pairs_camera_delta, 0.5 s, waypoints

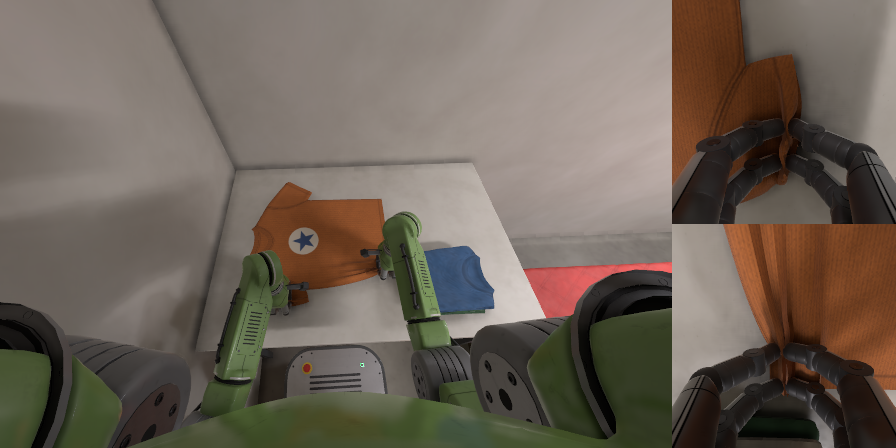R 160 146 811, 0 53 85, -6 -85 53, 1, tips 18 -9 144, 18 7 143, -18 8 143, -18 -8 144. L -163 236 755, 0 53 85, 5 85 -53, 0, tips 19 9 144, 18 -7 144, -18 -8 144, -18 8 144. Base. Head -3 58. Camera 779, 0 -53 -85

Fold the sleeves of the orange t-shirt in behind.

R: position x=+0 y=-3 z=+2 rotation rx=+0.1 ry=-0.2 rz=-0.2 grip=-1 thumb thumb_x=+0 thumb_y=+17 thumb_z=-8 index index_x=+0 index_y=-24 index_z=-14 middle middle_x=+0 middle_y=-25 middle_z=-14 ring ring_x=+0 ring_y=+26 ring_z=-15 | L: position x=+0 y=-3 z=+2 rotation rx=+0.0 ry=-0.1 rz=-0.2 grip=+1 thumb thumb_x=+0 thumb_y=-18 thumb_z=-9 index index_x=+0 index_y=+26 index_z=-15 middle middle_x=+0 middle_y=+27 middle_z=-15 ring ring_x=+0 ring_y=-27 ring_z=-15 | base forward=+0 left=+0 turn_left=+0.0 | head pan=+0.8 tilt=+0.1
